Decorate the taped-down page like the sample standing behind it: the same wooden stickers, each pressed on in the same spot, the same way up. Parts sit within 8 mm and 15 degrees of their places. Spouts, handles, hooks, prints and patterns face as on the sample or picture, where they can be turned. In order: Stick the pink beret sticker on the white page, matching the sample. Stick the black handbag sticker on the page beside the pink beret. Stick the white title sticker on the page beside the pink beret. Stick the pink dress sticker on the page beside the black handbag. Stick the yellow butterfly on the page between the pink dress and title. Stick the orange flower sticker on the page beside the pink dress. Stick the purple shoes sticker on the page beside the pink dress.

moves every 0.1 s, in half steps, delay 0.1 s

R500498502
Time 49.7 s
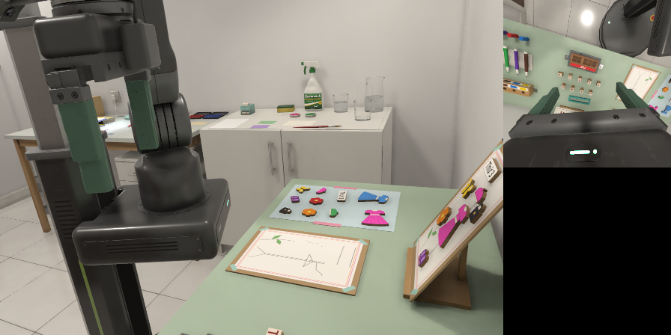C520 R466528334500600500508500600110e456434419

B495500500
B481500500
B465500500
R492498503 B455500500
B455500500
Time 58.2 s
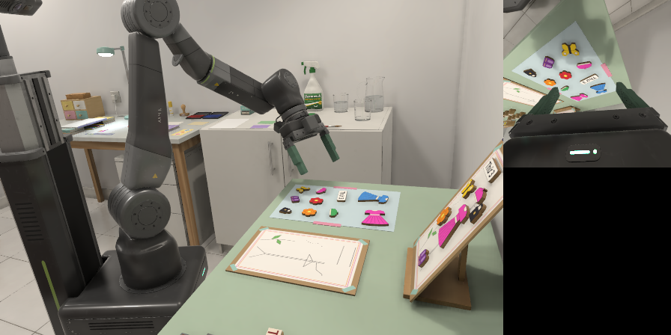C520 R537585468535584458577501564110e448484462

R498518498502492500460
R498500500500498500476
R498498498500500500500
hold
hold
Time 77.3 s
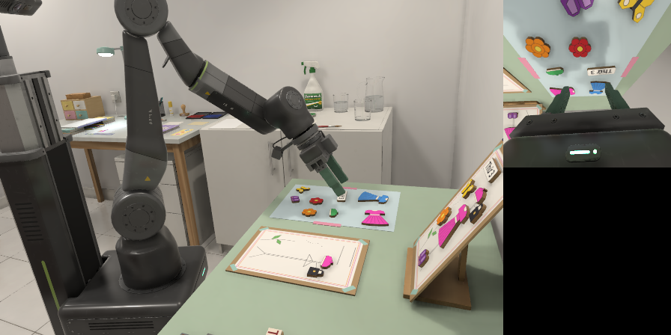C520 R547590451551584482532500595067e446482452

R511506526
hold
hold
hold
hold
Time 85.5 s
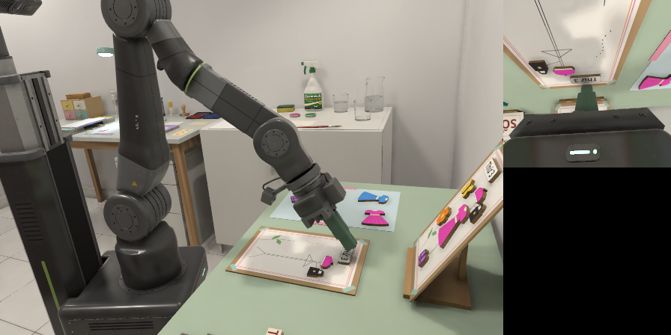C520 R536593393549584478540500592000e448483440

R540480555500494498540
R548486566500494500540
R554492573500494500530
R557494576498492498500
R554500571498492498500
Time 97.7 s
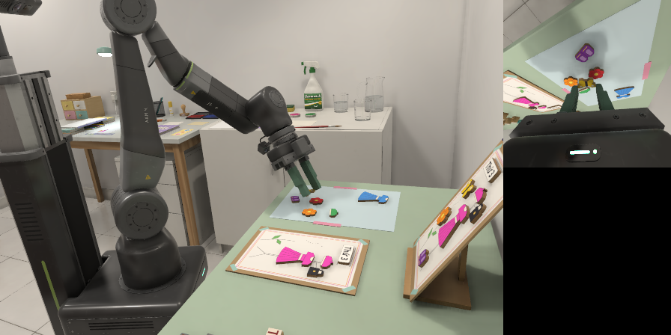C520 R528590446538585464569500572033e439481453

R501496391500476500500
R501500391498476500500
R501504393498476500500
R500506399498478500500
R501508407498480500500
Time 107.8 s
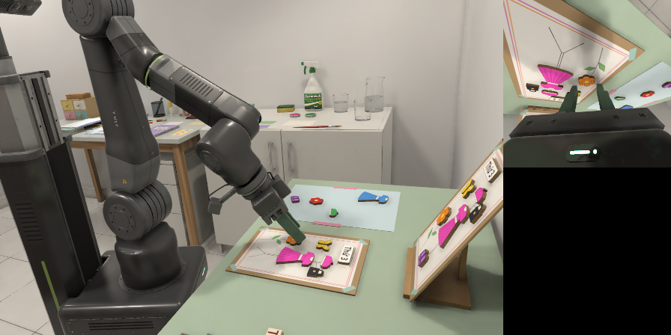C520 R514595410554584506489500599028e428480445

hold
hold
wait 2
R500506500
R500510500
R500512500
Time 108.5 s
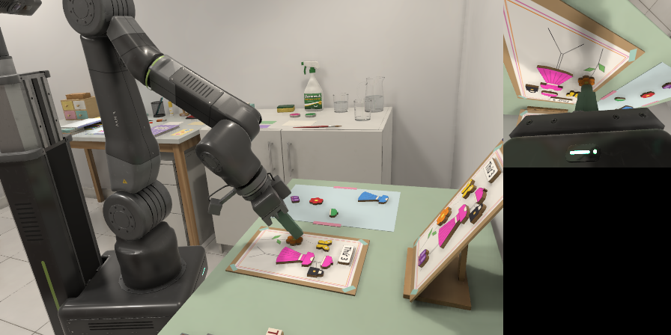C520 R514596410554584506488500599000e428480445

R500512500
hold
hold
R500492500
R500474504500502502540
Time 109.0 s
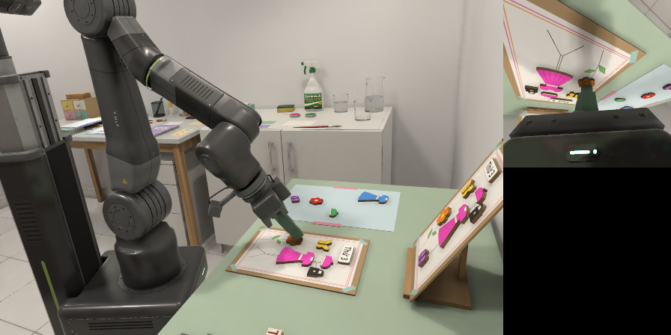C520 R514596410554584506488500599000e429480444

R503466523500502502540
R505472545500502502540
R508480565500504502534
R508484580500506502500
R509490588500506502500
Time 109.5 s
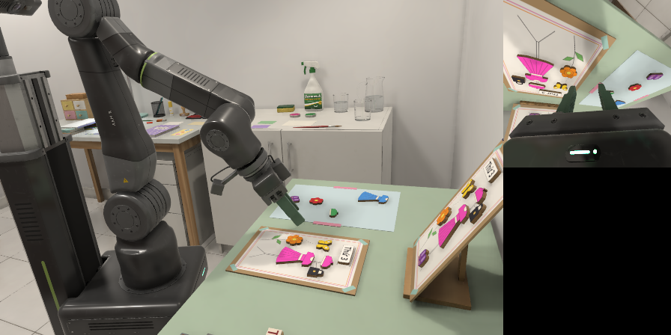C520 R515590421553585505491500600042e420480447

R511494592500506502500
R511498592502506502500
R511500592502506500500
R509506588502506500500
R510510580502506502500
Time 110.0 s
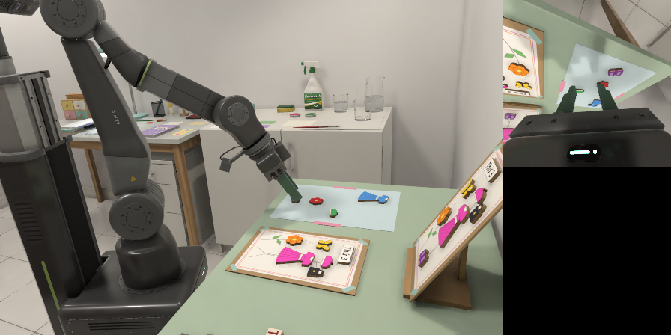C520 R518589445552586501496501600042e416480445

R509512562
R505512543
R501508522502502500500
hold
R500502500
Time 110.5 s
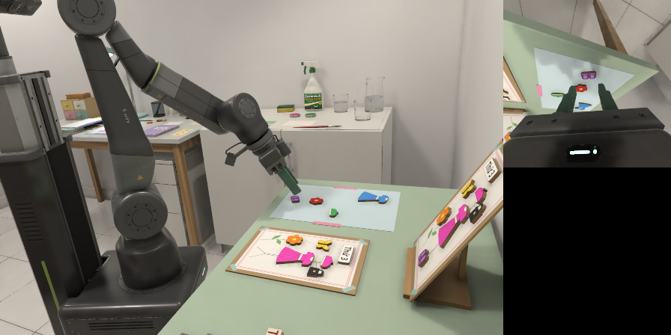C520 R519591458551586500499500600042e422480445

hold
hold
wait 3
R502498498
hold
R500500498
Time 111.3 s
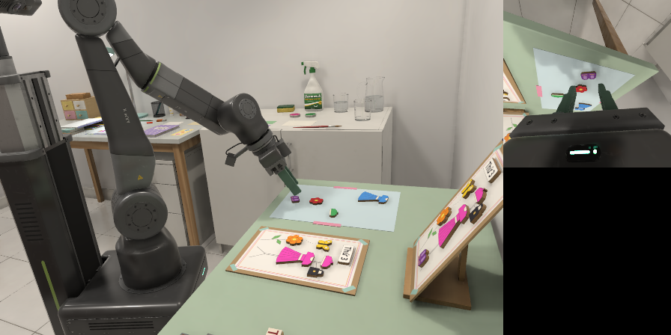C520 R519591458551586500499500600042e422480445

hold
hold
R501518504
R501536508
R501536508
R500524504500500500488
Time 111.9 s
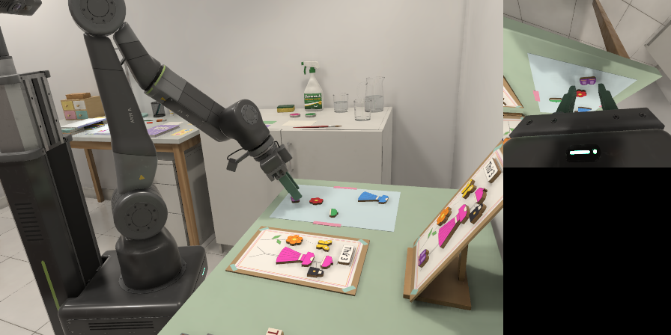C520 R520596459551586500499500600042e426480447

R500514500
R500506500
hold
R500504498500500500500
hold
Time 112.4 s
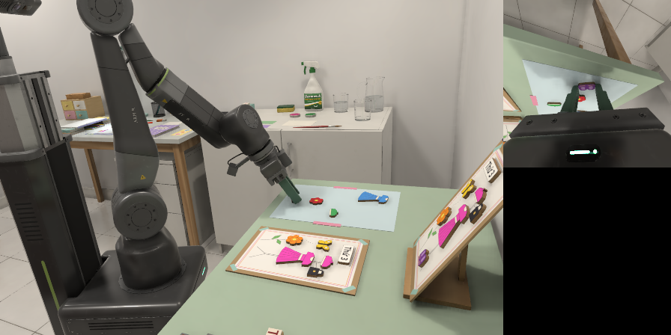C520 R519598459551586500499500600031e430480448

hold
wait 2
R500490498
R499478496
R493472479500504500500
R481474457500510500500
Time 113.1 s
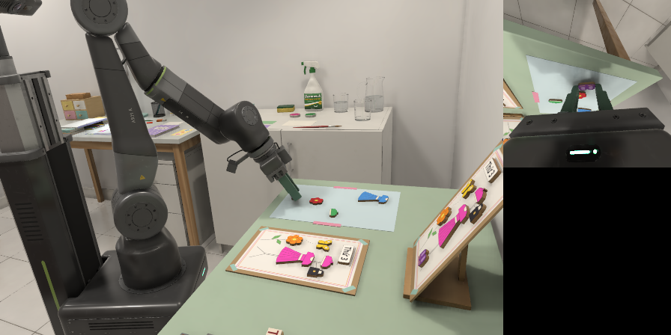C520 R519595458551586500500500600031e427480447

R472478436500516500500
R467482423500518500500
R464486415500518500500
R461490411500520500500
R461494409500522500500
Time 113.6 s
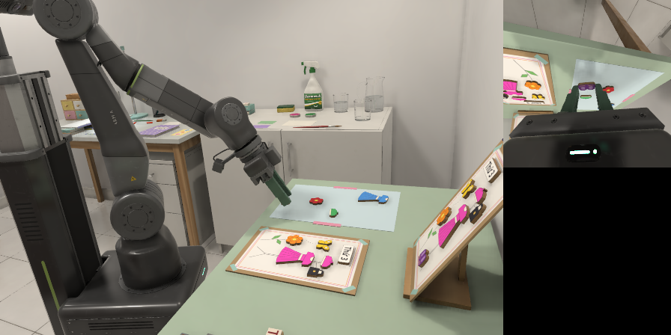C520 R511590439550586493514500599031e413481443

R461498409498522500500
R461502409498520502500
R461504409498520502500
R464506413498520500500
R467508421498518500500
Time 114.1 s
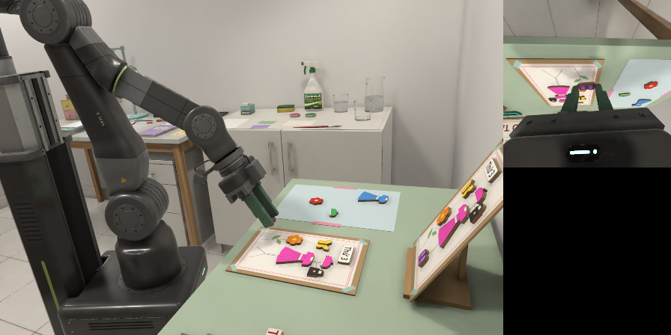C520 R501590415548586484532500595031e405482448

R474510436500514500500
R482512453500512502500
R489508474
hold
hold
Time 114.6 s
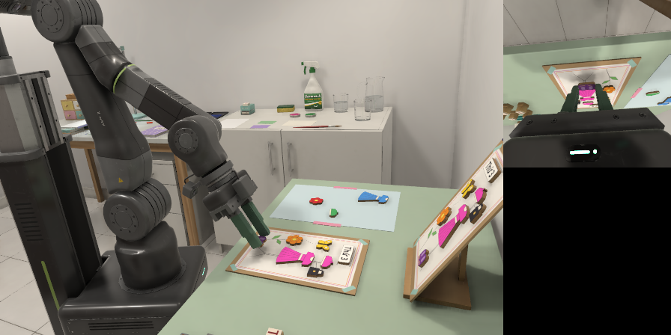C520 R495593403546586479542500591031e409481451

hold
R499510496
R497522492
R497524494
R498518498500498500505
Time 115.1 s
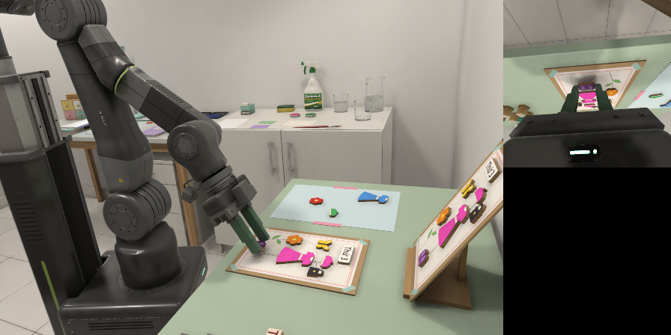C520 R495595402546586479542500591031e412481451

R500508500
hold
hold
hold
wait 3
R500494500
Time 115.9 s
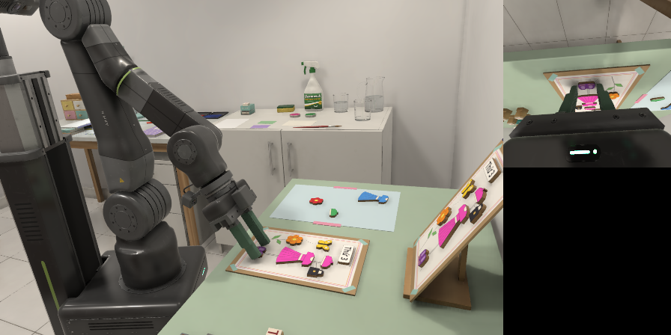C520 R495597402546586479541500591036e414480450

R502488500
R504488499
R506494497
R504498497
hold
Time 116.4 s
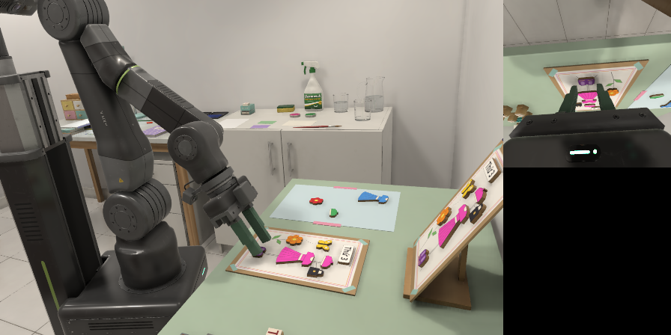C520 R496595401546586479541500591036e413481450

hold
R502500500498500500464
hold
hold
hold
hold
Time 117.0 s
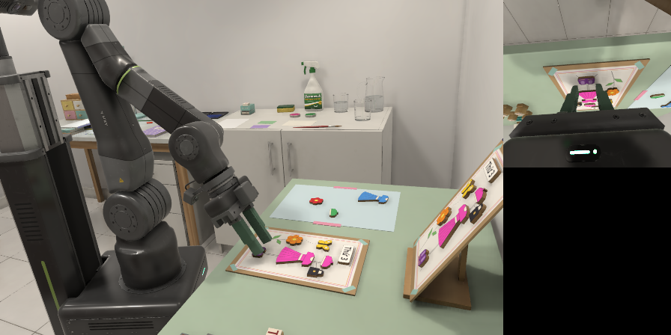C520 R496595401546586479541501591022e413481450

hold
hold
R500506500
R500512500
R500514500
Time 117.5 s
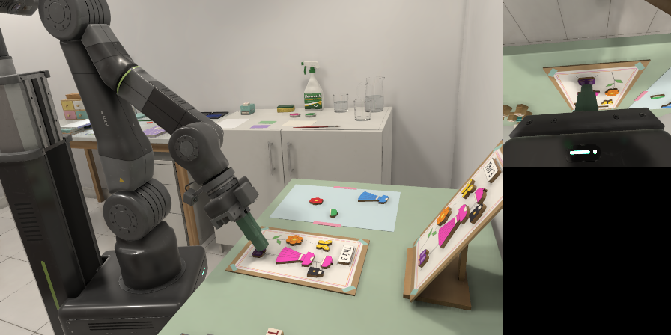C520 R496596401546586479541501591000e414481450

R500512500
R500512500502500500500
hold
hold
hold
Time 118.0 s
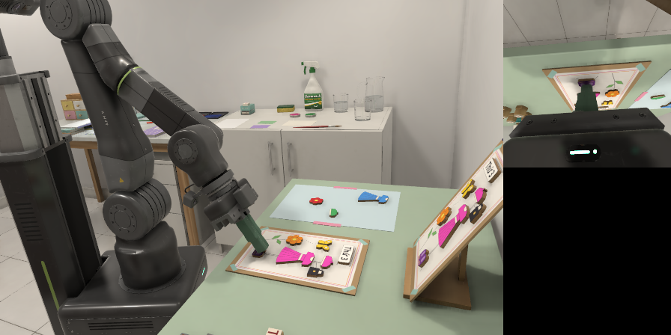C520 R496596401547586479541500591000e415480450

R500492502
R500472502502502502540
R502448500500500500540
R500434500500500500540
R500426500500500502540
R500426500500500502540
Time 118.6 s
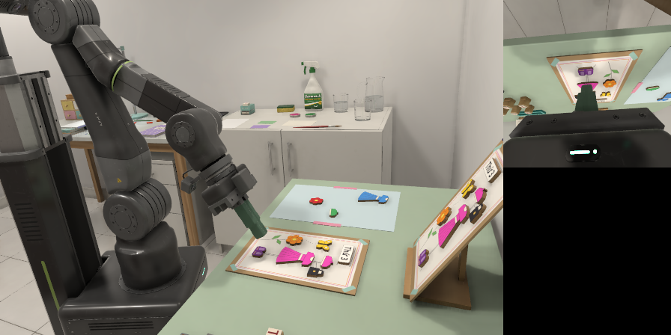C520 R496587401547586479541500591000e405482453

R500452500500500500540
R500484500500500500540
R502500500500500500540
R502502500500500500531
hold
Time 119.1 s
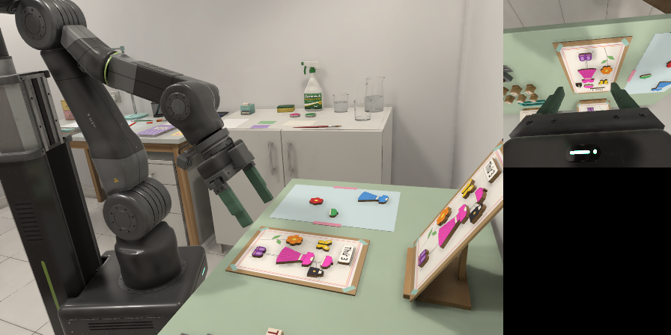C520 R496577401546586479541500591099e398484456

hold
hold
hold
hold
hold
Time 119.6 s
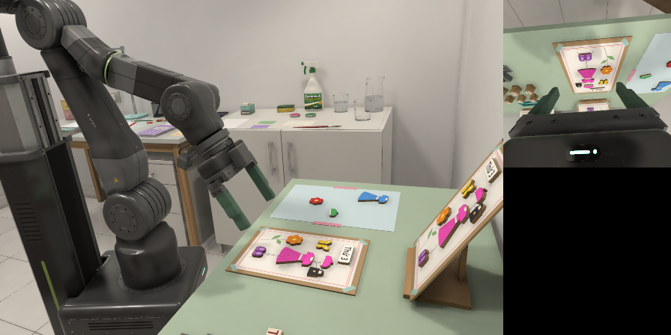C520 R496577401546586479541500591110e398484455

hold
hold
hold
hold
hold
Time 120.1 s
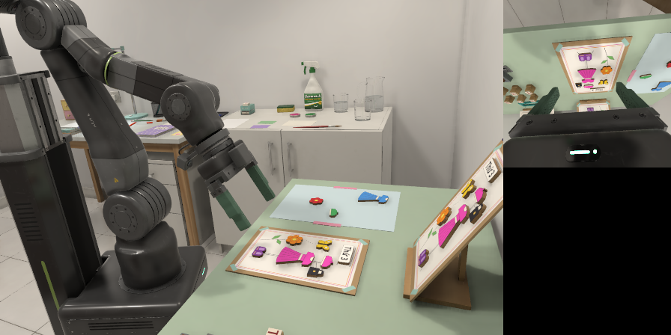C520 R496577401546586479541500591110e398484455

done
